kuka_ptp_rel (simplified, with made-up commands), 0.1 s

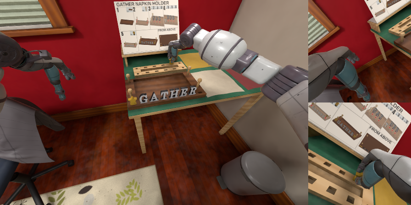R joints 106 47 -64 82 49 -57 36, 983 -319 69, 18 1 -98, 98 1 18, 16, tips 22 40 153, 30 77 154, 5 76 154. L joints 82 49 -27 120 48 -98 40, 730 279 135, 0 0 -100, -100 0 0, 119, tips 22 14 152, 30 -130 154, 6 -130 154. Torso joints 272. Base. Camera 257 -18 459, 65 -15 -75, -23 -97 0

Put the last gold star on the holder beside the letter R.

R: GRIP(9.3)
R: SET_thumb({thumb_x 0.1, thumb_y 1.4, thumb_z 0.0})
R: SET_index({index_x 0.0, index_y -1.3, index_z 0.0})
R: SET_middle({middle_x 0.0, middle_y -1.4, middle_z 0.0})
